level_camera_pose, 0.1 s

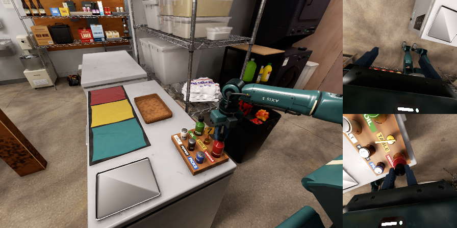R 206 424 441, 1 100 0, 97 -1 23, 28. L -408 221 64, 0 100 1, 91 -1 41, 110. Base. Head -24 36. Camera 1405, 0 58 81, 100 0 0
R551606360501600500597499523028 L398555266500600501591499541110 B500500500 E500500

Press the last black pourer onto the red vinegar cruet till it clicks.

R551607360501600500597499523000
